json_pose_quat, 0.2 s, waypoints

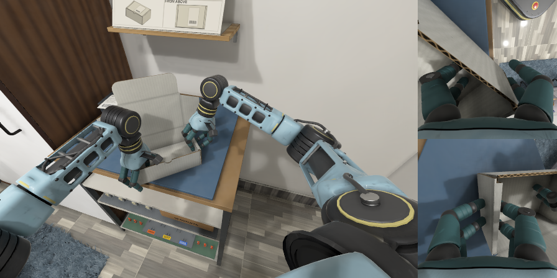R 524 -246 59, 7 33 -94, 16 93 34, 6, tips 18 -10 127, 19 12 128, -19 12 128, -19 -9 127. L 518 -51 28, -1 1 -100, -57 82 1, 70, tips 18 43 129, 19 -43 129, -19 -44 129, -19 43 129. Base. Head -33 43. Camera 119 -46 507, 61 -40 -68, -54 -84 0
{"right": {"position": [0.524, -0.246, 0.059], "rotation": [0.018, 0.086, 0.982, 0.169], "gripper": 0.006, "thumb": [0.018, -0.010, 0.127], "index": [0.019, 0.012, 0.128], "middle": [-0.019, 0.012, 0.128], "ring": [-0.019, -0.009, 0.127]}, "left": {"position": [0.518, -0.051, 0.028], "rotation": [0.001, 0.301, -0.953, -0.007], "gripper": 0.070, "thumb": [0.018, 0.043, 0.129], "index": [0.019, -0.043, 0.129], "middle": [-0.019, -0.044, 0.129], "ring": [-0.019, 0.043, 0.129]}, "base": [0.000, 0.000, 0.000], "head": [-0.575, 0.752]}

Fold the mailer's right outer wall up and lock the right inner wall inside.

{"right": {"position": [0.524, -0.246, 0.048], "rotation": [0.020, 0.086, 0.967, 0.238], "gripper": 0.000, "thumb": [0.018, -0.009, 0.127], "index": [0.019, 0.004, 0.125], "middle": [-0.019, 0.001, 0.124], "ring": [-0.019, -0.002, 0.124]}, "left": {"position": [0.517, -0.050, 0.019], "rotation": [0.004, 0.300, -0.954, -0.023], "gripper": 0.055, "index": [0.019, -0.040, 0.130], "middle": [-0.019, -0.043, 0.129], "ring": [-0.019, 0.042, 0.129]}}
